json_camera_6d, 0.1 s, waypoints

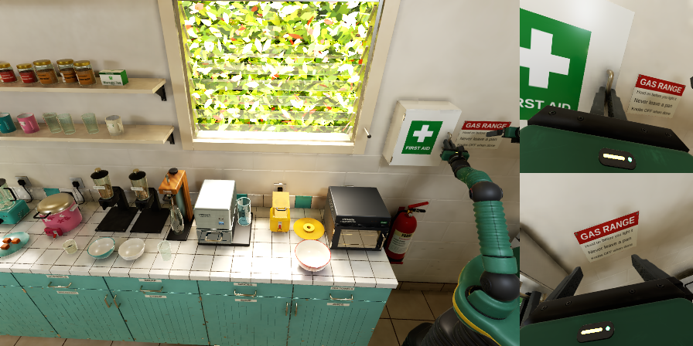R 1227 -190 1429, 19 -4 98, 98 12 -18, 108. L 1006 -164 1511, 21 -63 75, 98 12 -18, 10. Base. Camera 2228, 0 -83 -55
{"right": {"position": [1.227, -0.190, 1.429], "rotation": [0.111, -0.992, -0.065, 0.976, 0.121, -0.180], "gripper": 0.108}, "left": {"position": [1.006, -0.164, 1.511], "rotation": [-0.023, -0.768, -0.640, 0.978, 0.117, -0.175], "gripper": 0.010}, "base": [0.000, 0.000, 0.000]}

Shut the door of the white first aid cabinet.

{"right": {"position": [1.225, -0.192, 1.432], "rotation": [0.110, -0.992, -0.064, 0.976, 0.120, -0.180], "gripper": 0.108}, "left": {"position": [1.001, -0.163, 1.519], "rotation": [-0.013, -0.771, -0.637, 0.979, 0.121, -0.166], "gripper": 0.000}, "base": [0.000, 0.000, 0.000]}
